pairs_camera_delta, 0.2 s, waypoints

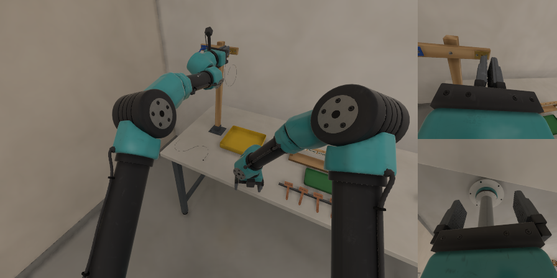R 178 219 795, 0 78 63, 99 7 -8, 94. L 77 -403 787, 61 -60 52, 79 40 -46, 6. Head 6 39. Camera 732, 0 -78 -63

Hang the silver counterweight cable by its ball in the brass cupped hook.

R: position x=+0 y=+0 z=+0 | L: position x=+2 y=-2 z=+3 rotation rx=+0.0 ry=-0.4 rz=-0.3 grip=-1
